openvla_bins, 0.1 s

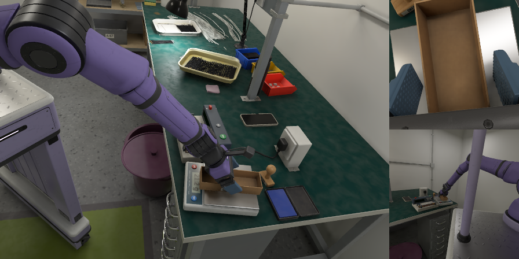R 121 149 802, 56 63 54, -3 66 -75, 83. Camera 1453, 13 -74 -66

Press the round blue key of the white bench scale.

128 125 125 128 128 128 225
